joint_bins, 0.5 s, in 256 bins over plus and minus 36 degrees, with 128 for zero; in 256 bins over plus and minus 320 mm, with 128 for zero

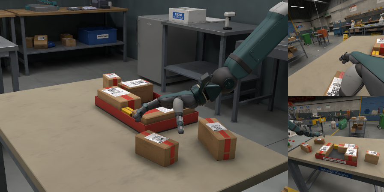R joints -75 62 76 -18 65, 230 769 960, -38 69 -62, 88 48 1, 96, tips 15 -28 114, 21 122 113, 4 123 115. Torso joints 702. Base. Camera -597 1180 1358, 86 -39 -32, -41 -91 1

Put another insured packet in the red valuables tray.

128 151 115 118 128 255 128 128 128 128 128 128 128 128 128 128 128 128 128
